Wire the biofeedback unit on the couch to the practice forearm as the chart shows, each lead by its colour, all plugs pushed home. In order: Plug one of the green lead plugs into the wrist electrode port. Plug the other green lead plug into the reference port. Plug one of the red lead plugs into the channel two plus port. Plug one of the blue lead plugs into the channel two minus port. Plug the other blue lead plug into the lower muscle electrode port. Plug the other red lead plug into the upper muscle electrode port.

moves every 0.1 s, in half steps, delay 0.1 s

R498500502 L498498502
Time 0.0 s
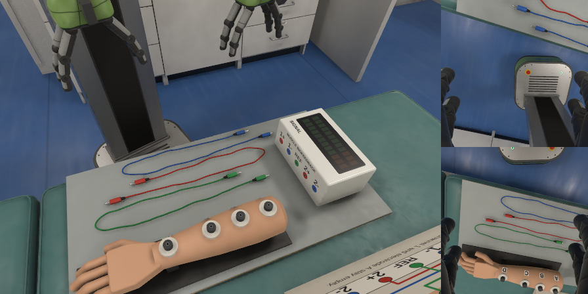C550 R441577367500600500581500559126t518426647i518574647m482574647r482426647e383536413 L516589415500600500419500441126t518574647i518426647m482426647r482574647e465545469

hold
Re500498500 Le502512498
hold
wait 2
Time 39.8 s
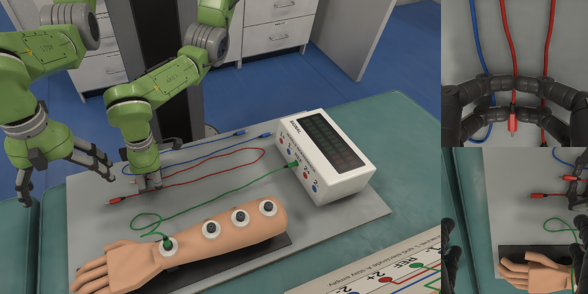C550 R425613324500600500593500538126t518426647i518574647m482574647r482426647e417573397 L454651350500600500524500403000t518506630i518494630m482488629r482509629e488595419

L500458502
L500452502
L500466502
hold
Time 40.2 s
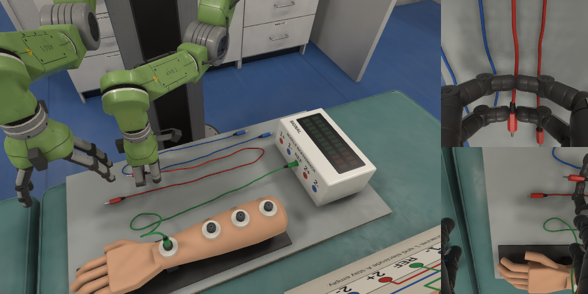C550 R425613324500600500593500538126t518426647i518574647m482574647r482426647e417573397 L454643350500600499524499403000t519506631i518494630m482488629r482509629e488594418

hold
hold
L502490502500498500500
L502484502500494500500
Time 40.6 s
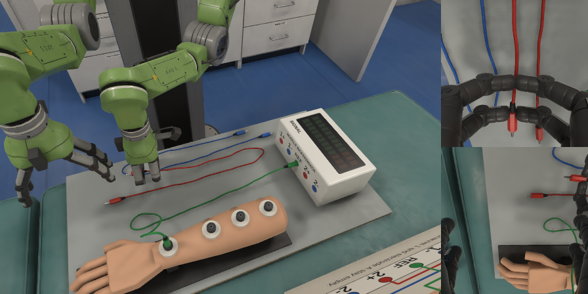C550 R425613324500600500593500538126t518426647i518574647m482574647r482426647e417573397 L454642350500600500524500403000t519506631i518494630m482488629r482509629e488594418

L500482502500488500500
L500482502500484500500
L500484502500480500500
L500486502500474500500
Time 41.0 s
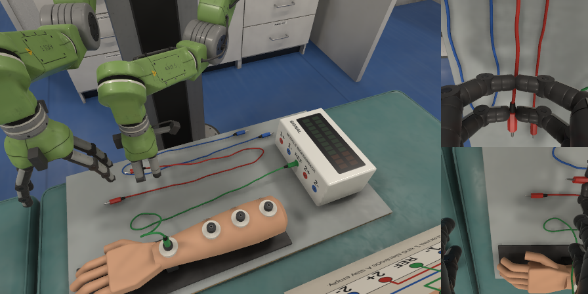C550 R425613324500600500593500538126t518426647i518574647m482574647r482426647e417573397 L454639350500600500534500406000t519506631i518494630m482488629r482509629e488593418

L500492502502460500500
L502496502500442500500
L502498502500422500500
L502498504500410500500
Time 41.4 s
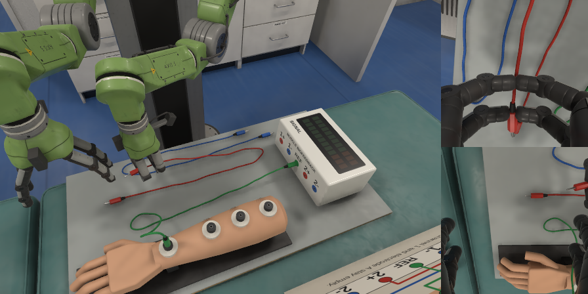C550 R425613324500600500593500538126t518426647i518574647m482574647r482426647e417573397 L454638350500600500568500427000t518506631i518495630m482488629r482509629e488592418

L500498502500406500500
L500500502500404500500
L500498502500404500500
L502498502500404500500e500498502
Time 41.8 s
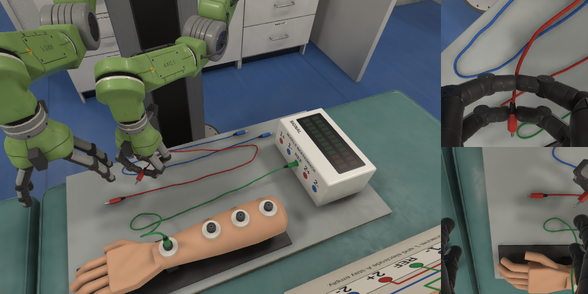C550 R425613324500600500593500538126t518426647i518574647m482574647r482426647e417573397 L454638350500600500599500487000t519506631i518496630m482488629r482509629e488590418

L502498502500404500500
L502498502500406502500
L500498502500414502500
L506498502500428500500
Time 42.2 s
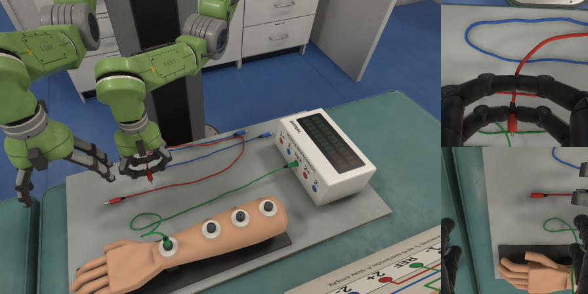C550 R425613324500600500593500538126t518426647i518574647m482574647r482426647e417573397 L454638350500600500586500551000t519506631i518496630m482488629r482509629e488589418

L526488499502446496500
L550478496506462492500
L568472493508466492500e515484487
L578468491510464492500e519484479
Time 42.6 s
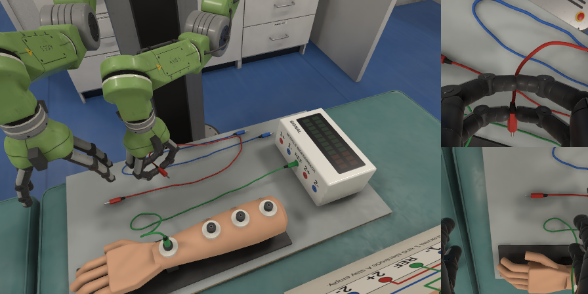C550 R425613324500600500593500538126t518426647i518574647m482574647r482426647e417573397 L463634349503600504565495576000t519506631i518496630m482488629r482509629e490586417

L584470491510464490500
L584470489512464490500
L584474491512462492500
L584474491512462492500
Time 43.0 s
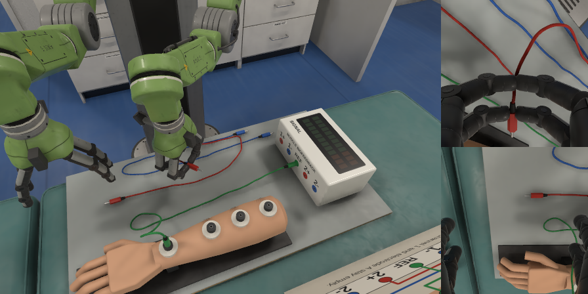C550 R425613324500600500593500538126t518426647i518574647m482574647r482426647e417573397 L480628348506599514542485590000t519506631i518496630m482488629r482509629e495580412

L586476491514464495500
L586474489514464495500
L588474491514462497500
L586474491514462497500
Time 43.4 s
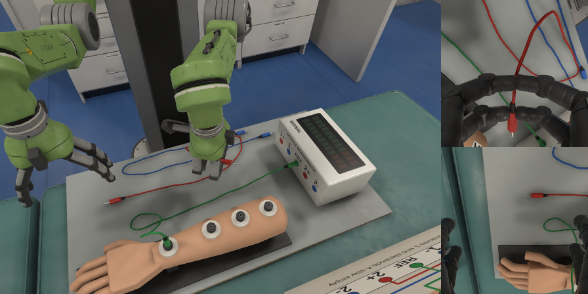C550 R425613324500600500593500538126t518426647i518574647m482574647r482426647e417573397 L498623346504597525516475595000t519506631i518496630m482488629r482509629e502571407

L586476491514462499500
L586476491514464499500
L588478491514464499500
L588480491512464500500
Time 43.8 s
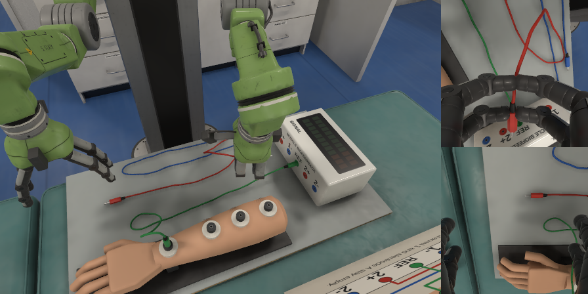C550 R425613324500600500593500538126t518426647i518574647m482574647r482426647e417573397 L516618344496593535490464593000t519506630i518496630m482488629r482509629e511560399

L586490491512462502500
Re500502498 L582506493512464502500e556456458
L556548496508476500500
L528586499502490500500
